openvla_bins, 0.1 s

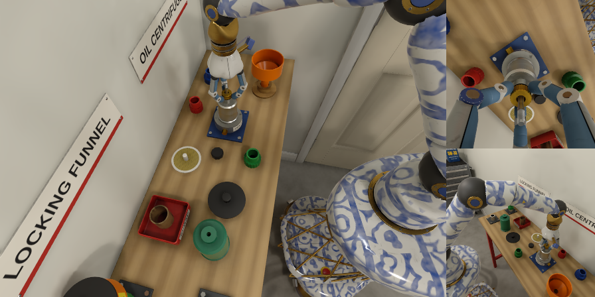R 11 -160 688, 6 50 86, 24 83 -50, 26, tips 0 -20 147, 18 11 147, -20 11 148. Base. Camera 665, -6 -50 -86

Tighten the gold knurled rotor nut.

128 128 128 128 130 131 16 128 132 126 123 125 125 133 125 125 128 128 128
